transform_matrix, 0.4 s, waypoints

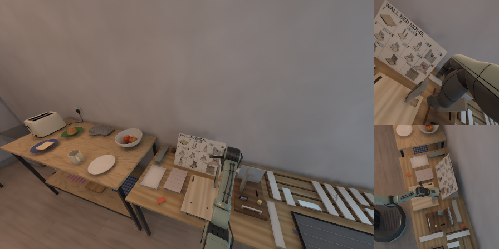R 705 123 274, 1 0 -100, 97 22 1, 40, tips 19 15 148, 20 97 150, 8 52 89, -14 48 80. Base. Head 31 33. Camera 106 47 957, 72 43 -55, 51 -86 0
matrix: -0.222 0.975 0.013 0.705 0.975 0.222 -0.004 0.123 -0.007 0.011 -1.000 0.274; gripper: 0.040; thumb: 0.019 0.015 0.148; index: 0.020 0.097 0.150; middle: 0.008 0.052 0.089; ring: -0.014 0.048 0.080
base: 0.000 0.000 0.000
head: 0.540 0.578

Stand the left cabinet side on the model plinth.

matrix: -0.235 0.972 -0.008 0.762 0.972 0.235 0.002 -0.028 0.004 -0.007 -1.000 0.278; thumb: 0.020 0.015 0.148; index: 0.020 0.096 0.150
head: 0.540 0.580
